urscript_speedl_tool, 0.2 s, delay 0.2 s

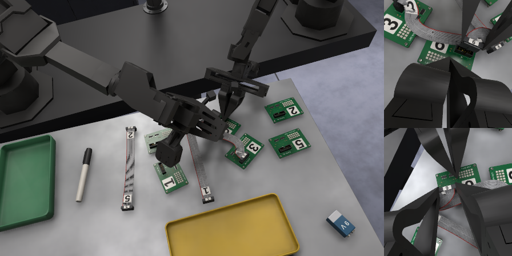R -11 585 416, 35 81 46, 80 0 -60, 24. L 26 613 438, -32 75 -58, -87 0 48, 0. Camera 630, -8 83 55, 100 9 0

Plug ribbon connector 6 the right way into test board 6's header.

speedl(in_tool([-0.009, 0.000, 0.012, 0.02, 0.00, 0.01]), a=5) # right
rq_move(202) # right
speedl(in_tool([0.000, 0.000, 0.000, 0.00, 0.00, 0.00]), a=5) # left
rq_move(255) # left
